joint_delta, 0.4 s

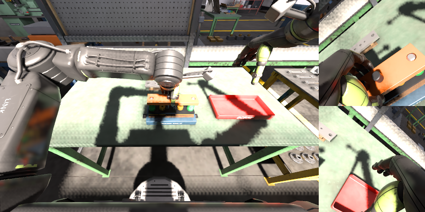R joints 117 67 -79 112 87 -93 45, 439 -298 255, -1 0 -100, 100 0 -1, 96, tips 15 -12 123, 21 106 124, 4 106 125, -13 107 122, -28 104 102. L joints 105 13 -88 110 68 -88 95, 430 -58 131, 0 -7 -100, -100 7 0, 48, tips 16 -18 124, 21 -81 125, 4 -80 126, -12 -79 121, -27 -77 109. Torso joints 332. Base. Head 0 48. Camera 102 -2 449, 67 0 -74, 0 -100 0

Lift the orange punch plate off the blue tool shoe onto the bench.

R500500500501500500500500 L520500524487527485482485t501460486i499523496m500515497r500505499l500500500 B500500500 E500499
